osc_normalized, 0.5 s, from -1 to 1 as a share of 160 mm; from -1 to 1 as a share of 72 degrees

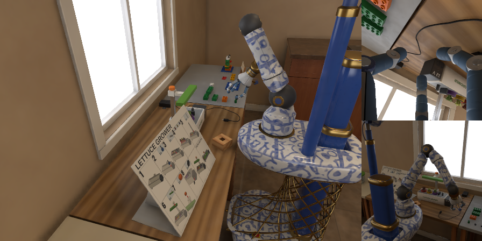R 305 -320 120, 58 1 -81, -13 99 -7, 50, tips 0 -33 147, 28 16 146, -28 16 146. Base. Camera 168 1067 757, 28 -81 -52, -95 -30 -4

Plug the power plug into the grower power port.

[-0.014, 0.001, -0.248, 0.044, -0.018, -0.050, 0.30, 0.000, 0.000, 0.000, 0.000, 0.000, 0.000, 0.000, 0.000, 0.000, 0.000, 0.000, 0.000]
